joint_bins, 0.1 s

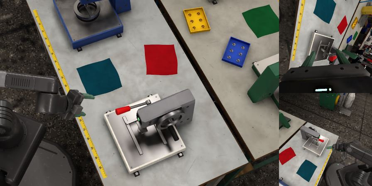R joints 64 -2 115 30 34 25, 225 -324 1086, 51 -40 -77, 77 -19 61, 70. Torso joints 462. Camera -374 -697 2580, 44 12 -89, 35 -94 5

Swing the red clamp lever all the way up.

134 130 128 143 127 144 162 128
